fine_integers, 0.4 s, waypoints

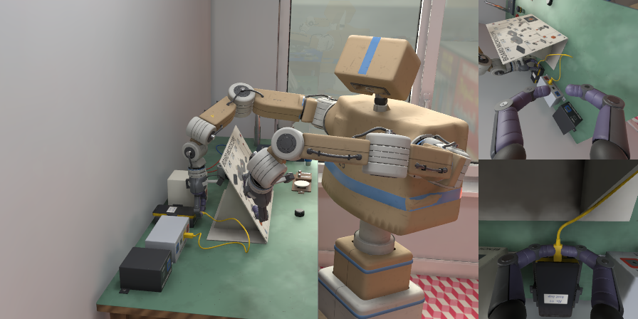R 469 -325 26, -7 3 -100, 52 86 -1, 5, tips 0 -12 129, 0 10 129. L 469 79 240, -19 -71 -68, -11 70 -71, 21, tips 0 19 130, 0 -19 130. Base. Camera 986 1202 785, -37 -87 -33, -92 39 1
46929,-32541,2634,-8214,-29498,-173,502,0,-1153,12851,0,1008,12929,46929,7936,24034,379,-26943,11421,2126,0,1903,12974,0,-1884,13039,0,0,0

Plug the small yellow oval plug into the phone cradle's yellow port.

46869,-32510,2649,-8216,-29497,-165,1377,0,-1870,12903,0,1630,12973,46913,7943,24033,380,-26939,11426,2103,0,1919,12978,0,-1896,13032,3,9,2
